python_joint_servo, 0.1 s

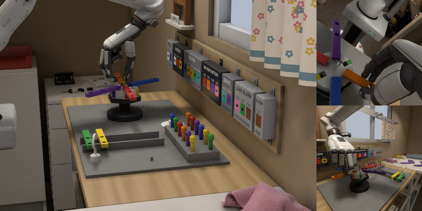R joints -12 37 70 -42 136 142, 567 122 141, 2 2 -100, -100 3 -2, 20, tips 21 46 177, 34 86 178, 9 87 178, -14 61 79, -31 60 72. Torso joints 443. Base. Camera 243 -1760 583, 23 93 -28, 97 -24 0
arm.servo_j([-0.206, 0.644, 1.230, -0.731, 2.380, 2.472])
arm.gripper.move(0.020)
arm.move_thumb(0.021, 0.046, 0.177)
arm.move_index(0.034, 0.086, 0.178)
arm.move_middle(0.009, 0.087, 0.178)
arm.move_ring(-0.014, 0.061, 0.079)
arm.move_little(-0.031, 0.060, 0.072)
torso.move(0.443)
base.move(0.000, 0.000, 0.000)

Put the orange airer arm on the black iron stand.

arm.servo_j([-0.206, 0.631, 1.204, -0.800, 2.464, 2.402])
arm.gripper.move(0.023)
arm.move_thumb(0.021, 0.045, 0.177)
arm.move_index(0.034, 0.088, 0.178)
arm.move_middle(0.009, 0.089, 0.178)
arm.move_ring(-0.015, 0.060, 0.079)
arm.move_little(-0.030, 0.059, 0.073)
